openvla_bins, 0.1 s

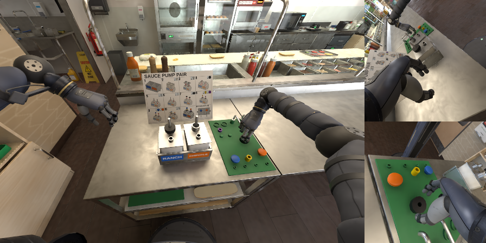R 346 74 648, 0 71 71, -69 51 -52, 58, tips 15 10 125, 23 83 126, 7 83 126, -10 40 66, -21 39 59. L -300 4 464, 0 72 70, -100 3 -3, 44, tips 15 -17 124, 23 -76 126, 6 -77 125, -10 -40 66, -21 -39 59. Base. Camera 562, 0 -71 -71

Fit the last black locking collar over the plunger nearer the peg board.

128 131 132 128 128 128 154 128 128 128 128 128 128 128 128 128 128 128 128 128 128 128 128 128 128 128 128 128 117 128 128 128 128 128 128 128 128 128 128 128 128 128 128 128 128 128 128
